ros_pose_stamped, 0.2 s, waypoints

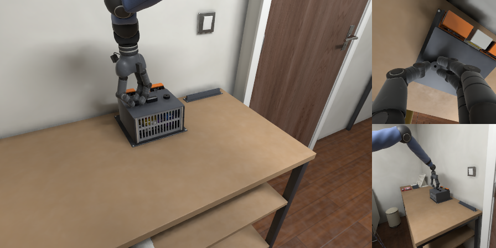R 951 13 944, 2 -4 -100, 37 -93 5, 13, tips 0 -18 175, 15 16 176, -15 17 177. Base. Camera 187 274 1388, 70 -44 -56, -51 -86 4
pose: {position: {x: 0.9514, y: 0.0131, z: 0.9440}, orientation: {x: 0.982, y: 0.188, z: 0.008, w: 0.024}}
gripper: {position: 0.0127}
thumb: {thumb_x: 0.0000, thumb_y: -0.0184, thumb_z: 0.1754}
index: {index_x: 0.0152, index_y: 0.0164, index_z: 0.1763}
middle: {middle_x: -0.0152, middle_y: 0.0174, middle_z: 0.1769}
base: {forward: 0.0000, left: 0.0000, turn_left: 0.000}

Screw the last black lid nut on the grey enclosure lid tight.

pose: {position: {x: 0.9526, y: 0.0129, z: 0.9444}, orientation: {x: 0.998, y: -0.050, z: 0.000, w: 0.027}}
gripper: {position: 0.0000}
thumb: {thumb_x: 0.0000, thumb_y: 0.0012, thumb_z: 0.1669}
index: {index_x: 0.0152, index_y: 0.0049, index_z: 0.1723}
middle: {middle_x: -0.0152, middle_y: 0.0030, middle_z: 0.1719}
